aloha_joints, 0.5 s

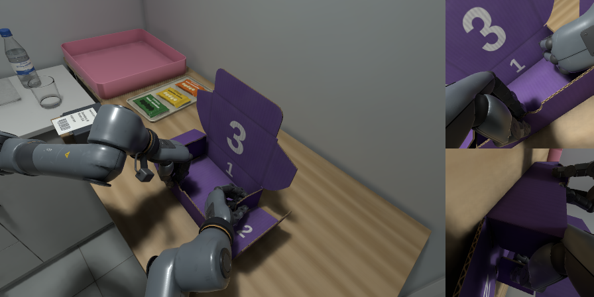R joints -4 35 -35 121 -1 -31 -42, 545 -118 40, 86 -17 -48, 20 98 1, 0, tips 16 38 124, 24 52 124, 6 52 124, -13 52 120. L joints 21 25 -49 125 6 -95 55, 468 29 63, -5 0 -100, -99 10 5, 0, tips 17 -34 124, 24 -51 125, 6 -51 124, -13 -51 121. Torso joints 651. Base. Camera 258 -290 551, 54 46 -70, 70 -71 8
[0.363, 0.442, -0.857, 2.176, 0.097, -1.667, 0.963, 0.00, 0.017, -0.034, 0.124, 0.024, -0.051, 0.125, 0.006, -0.051, 0.124, -0.013, -0.051, 0.121, -0.067, 0.607, -0.620, 2.106, -0.025, -0.538, -0.737, 0.00, 0.016, 0.038, 0.124, 0.024, 0.052, 0.124, 0.006, 0.052, 0.124, -0.013, 0.052, 0.120, 0.651, 0.000, 0.000, 0.000]

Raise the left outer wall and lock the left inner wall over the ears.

[0.415, 0.429, -0.773, 2.253, 0.180, -1.770, 0.903, 0.16, 0.018, -0.025, 0.123, 0.025, -0.063, 0.125, 0.006, -0.062, 0.124, -0.014, -0.059, 0.121, -0.080, 0.590, -0.617, 2.094, -0.052, -0.517, -0.742, 0.00, 0.019, 0.055, 0.118, 0.024, 0.046, 0.120, 0.006, 0.046, 0.121, -0.013, 0.049, 0.118, 0.651, 0.000, 0.000, 0.000]
